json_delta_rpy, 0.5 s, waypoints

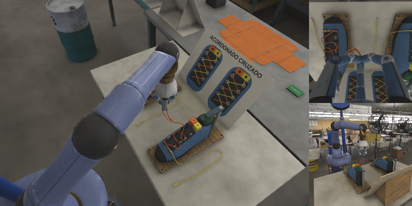R 563 132 199, 0 0 -100, 51 86 0, 0, tips 0 -5 135, 7 5 135, -6 3 134. Base. Camera 279 -277 856, 31 53 -79, 86 -50 0

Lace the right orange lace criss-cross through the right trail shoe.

{"arm": {"position": {"x": 0.1, "y": -0.3, "z": -0.2}, "rotation": {"roll": 0.0, "pitch": 0.1, "yaw": -0.2}, "thumb": {"thumb_x": 0.0, "thumb_y": 5.0, "thumb_z": -4.0}, "index": {"index_x": -7.0, "index_y": -5.0, "index_z": -5.0}, "middle": {"middle_x": 6.0, "middle_y": -3.0, "middle_z": -4.0}}, "base": {"forward": -0.1, "left": -0.4, "turn_left": 0.0}}
